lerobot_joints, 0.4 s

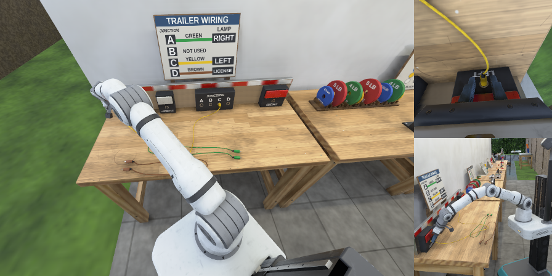R joints -9 59 54 -24 46 54, 862 57 66, 42 -24 -88, 52 86 1, 32. Torso joints 477. Base. Head -37 49. Camera -12 103 656, 53 -39 -75, -60 -80 0
{"j1.pos": -8.8, "j2.pos": 58.6, "j3.pos": 54.4, "j4.pos": -24.3, "j5.pos": 46.3, "j6.pos": 53.8, "grip.pos": 29, "t1.pos": 477.4, "forward.pos": 0.0, "left.pos": 0.0, "turn_left.pos": 0.0, "pan.pos": -36.5, "tilt.pos": 48.7}

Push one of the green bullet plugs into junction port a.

{"j1.pos": -8.7, "j2.pos": 45.6, "j3.pos": 76.2, "j4.pos": -32.1, "j5.pos": 43.1, "j6.pos": 71.9, "grip.pos": 29, "t1.pos": 477.4, "forward.pos": 0.0, "left.pos": 0.0, "turn_left.pos": 0.0, "pan.pos": -36.5, "tilt.pos": 48.7}
